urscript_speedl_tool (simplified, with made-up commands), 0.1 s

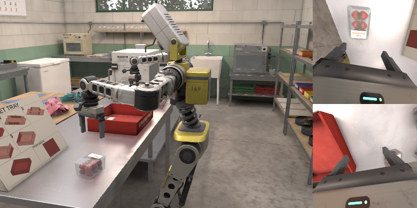R -152 435 1968, 0 100 -1, 27 1 96, 100. L -271 434 1148, 0 100 0, -81 0 58, 104. Base. Camera 586, 0 26 97, 100 0 0

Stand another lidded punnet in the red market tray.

right: speedl(in_tool([0.000, 0.000, 0.000, 0.00, 0.00, 0.00]), a=5)
right: rq_move(23)
left: speedl(in_tool([0.171, -0.124, 0.056, -0.04, 0.02, -0.59]), a=5)
left: rq_move(13)
set_base([0.000, 0.000, 0.00])
